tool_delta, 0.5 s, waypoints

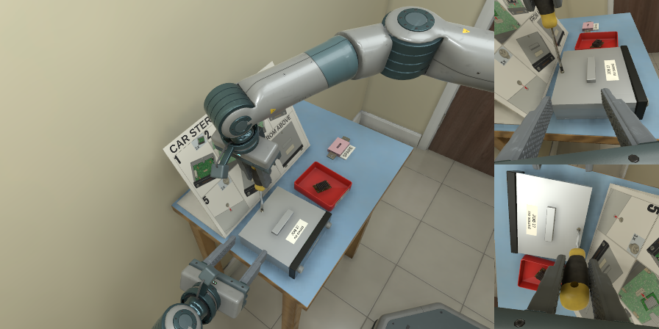R -16 612 471, 14 97 20, -82 0 57, 32. L -51 715 343, 42 47 78, 88 0 -48, 70. Base. Camera 815, -5 77 64, 100 7 0

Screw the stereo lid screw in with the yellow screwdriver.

R497505503538499649468 L500500500 B500500500
